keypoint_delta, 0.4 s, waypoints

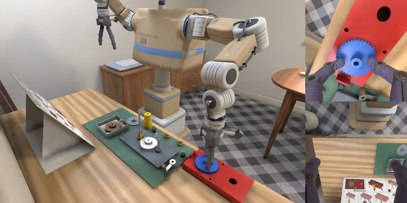R -251 184 1021, 0 100 0, 68 0 -73, 126, tips 0 -74 146, 0 74 147. L 188 468 457, 1 100 0, -23 0 -97, 41, tips 0 29 146, 0 -28 146. Base. Camera 522, 0 47 88, 100 0 0

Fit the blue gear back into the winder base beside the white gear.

R500500500500500500500500500i500500500 L501500500500500509496500490t500496500i500505500 B501500500
